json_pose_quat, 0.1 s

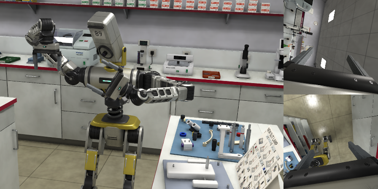R 301 -269 483, 0 0 -100, 0 -100 0, 110. L 564 59 531, 32 -81 49, -4 50 86, 110. Base. Camera 1876 441 846, -95 -14 -28, -16 99 4
{"right": {"position": [0.301, -0.269, 0.483], "rotation": [0.001, -1.000, 0.000, 0.000], "gripper": 0.110}, "left": {"position": [0.564, 0.059, 0.531], "rotation": [0.857, 0.488, 0.132, 0.098], "gripper": 0.110}, "base": [0.000, 0.000, 0.000]}

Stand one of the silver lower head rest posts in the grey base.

{"left": {"position": [0.512, 0.094, 0.522], "rotation": [0.865, 0.468, -0.038, 0.175]}}
